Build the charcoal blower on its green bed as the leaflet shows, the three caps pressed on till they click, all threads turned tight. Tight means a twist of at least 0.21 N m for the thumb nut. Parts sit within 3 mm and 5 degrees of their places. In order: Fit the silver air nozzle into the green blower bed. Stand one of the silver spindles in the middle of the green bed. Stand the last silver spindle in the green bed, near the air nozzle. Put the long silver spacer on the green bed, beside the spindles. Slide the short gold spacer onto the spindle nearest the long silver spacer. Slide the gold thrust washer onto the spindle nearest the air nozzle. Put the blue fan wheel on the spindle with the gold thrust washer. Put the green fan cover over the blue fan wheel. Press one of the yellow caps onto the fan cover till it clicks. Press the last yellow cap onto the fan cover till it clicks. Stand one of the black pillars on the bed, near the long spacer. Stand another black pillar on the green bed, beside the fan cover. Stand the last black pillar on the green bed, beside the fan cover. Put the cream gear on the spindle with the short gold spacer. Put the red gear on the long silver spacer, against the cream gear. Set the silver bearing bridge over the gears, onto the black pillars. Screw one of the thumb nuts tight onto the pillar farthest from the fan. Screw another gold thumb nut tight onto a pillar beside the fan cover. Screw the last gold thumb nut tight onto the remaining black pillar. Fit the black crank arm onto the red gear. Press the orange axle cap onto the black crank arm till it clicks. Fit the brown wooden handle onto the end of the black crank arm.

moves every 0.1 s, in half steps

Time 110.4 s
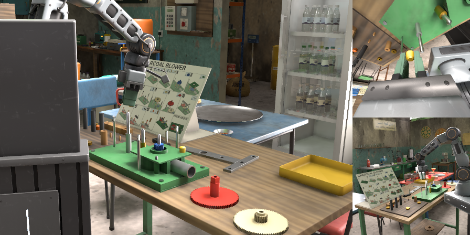C514 R461577588480598495527501404016e422485535

R544494404
R543494401
R543494401
R545496402498502499500
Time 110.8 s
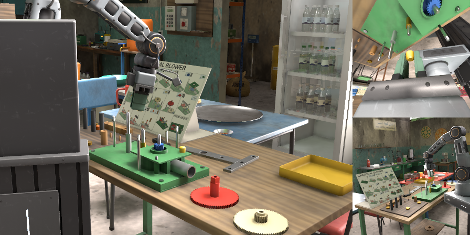C514 R471575566480598495526501404016e420483528

R545502402
R544510404
R540532413
R535556424
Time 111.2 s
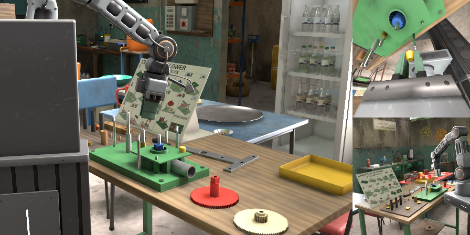C514 R480578546480598495525500403016e422483525

R525578449498502499500
R513588475
R506570492500500500500
R501546498
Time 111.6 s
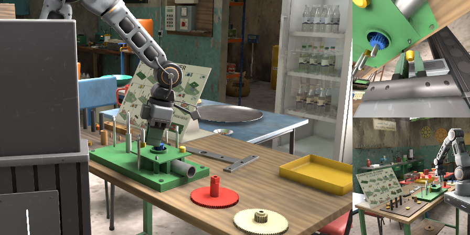C514 R483594538480598495525500403016e434486526

R500522500
R500508500
hold
hold
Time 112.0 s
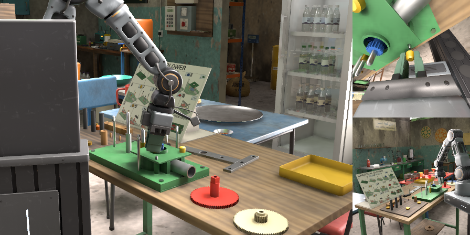C514 R483597538480598495525500403016e436487527

hold
R502504501
R502510501
R500514500498500499500
R500516500
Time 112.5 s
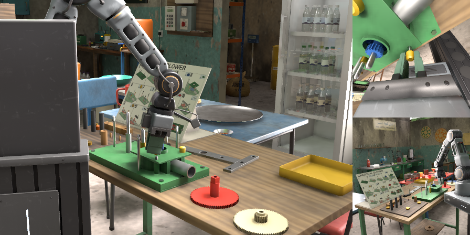C514 R484599538480598495525500403016e437488527

R500516500
R500514500
R500514500
R500512500
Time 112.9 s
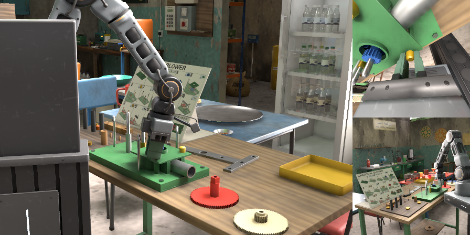C514 R484603538481598495525499403016e440489528

R500510500
R500512500
hold
hold
R500506500
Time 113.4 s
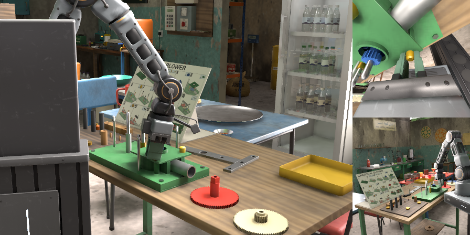C514 R484603538481598495525499403016e440489528

R500500500
R498498499
R498496499
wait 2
R498496499500500500510
hold
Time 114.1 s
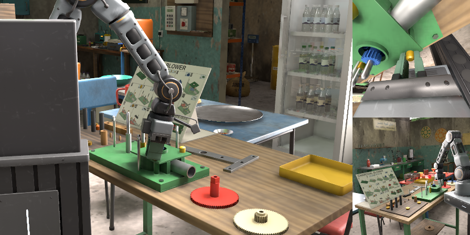C514 R484603538481598495525499403016e440489528

hold
hold
hold
hold
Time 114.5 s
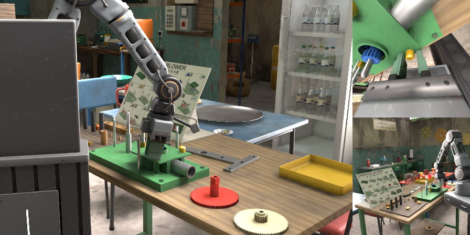C514 R484602538481598495525499403026e440489528

hold
hold
R500480500
R499456502500500500512
R497430505500496500500
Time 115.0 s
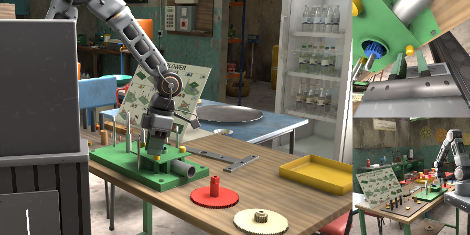C514 R483598538481598495525499403026e436487527

R494414513501492498500
R483414532501490498500
R471426553501486498500
R463450572501482498500
